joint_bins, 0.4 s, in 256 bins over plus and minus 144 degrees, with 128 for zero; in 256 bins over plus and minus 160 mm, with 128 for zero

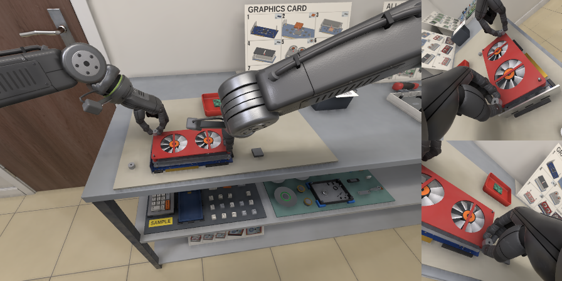R joints 139 30 -125 132 81 -68 111, 432 -96 66, -1 2 -100, 98 -22 -2, 8, tips 12 29 104, 20 49 105, 5 50 105, -8 35 47, -18 34 43. L joints 110 42 -104 97 123 -56 -33, 509 84 67, 0 3 -100, -17 98 3, 8, tips 13 -29 104, 20 -49 106, 5 -49 105, -8 -35 47, -18 -35 43. Torso joints 533. Base. Camera 135 -11 386, 70 -10 -71, -14 -99 0

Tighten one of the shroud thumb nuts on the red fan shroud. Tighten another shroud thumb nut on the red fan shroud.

133 119 123 123 139 128 138 21 126 117 131 129 134 130 128 134 130 128 128 128 128 127 128 126 123 129 120 134 118 111 19 127 138 131 130 121 130 128 123 129 128 129 128 128 128 128 128 128 128 128
